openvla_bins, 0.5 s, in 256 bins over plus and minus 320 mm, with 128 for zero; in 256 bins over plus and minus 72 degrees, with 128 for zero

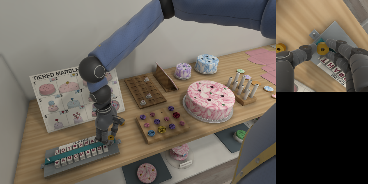R -126 207 789, 4 77 63, -48 57 -67, 17, tips 0 -22 176, 15 18 178, -15 18 177. Camera 1563, -3 -77 -64

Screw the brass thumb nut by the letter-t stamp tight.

128 128 128 131 200 188 4 128 128 128 128 128 128 128 128 128
